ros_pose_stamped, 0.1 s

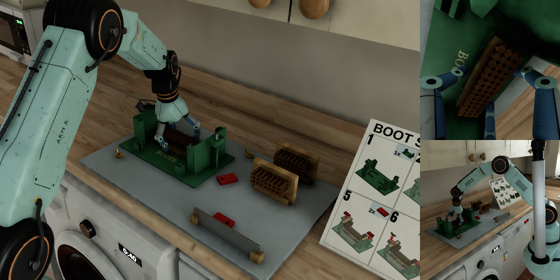R 565 210 52, 22 1 -98, 98 1 22, 88, tips 0 -52 146, 45 26 147, -45 26 147. Base. Camera -124 -482 658, 65 54 -53, 64 -77 2
pose: {position: {x: 0.5653, y: 0.2095, z: 0.0525}, orientation: {x: 0.700, y: 0.705, z: 0.082, w: 0.076}}
gripper: {position: 0.0883}
thumb: {thumb_x: 0.0000, thumb_y: -0.0519, thumb_z: 0.1462}
index: {index_x: 0.0451, index_y: 0.0265, index_z: 0.1470}
middle: {middle_x: -0.0451, middle_y: 0.0264, middle_z: 0.1468}
base: {forward: 0.0000, left: 0.0000, turn_left: 0.000}

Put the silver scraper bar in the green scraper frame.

pose: {position: {x: 0.5633, y: 0.2077, z: 0.0766}, orientation: {x: 0.699, y: 0.704, z: 0.094, w: 0.081}}
gripper: {position: 0.0863}
thumb: {thumb_x: 0.0000, thumb_y: -0.0516, thumb_z: 0.1458}
index: {index_x: 0.0443, index_y: 0.0255, index_z: 0.1470}
middle: {middle_x: -0.0440, middle_y: 0.0255, middle_z: 0.1468}
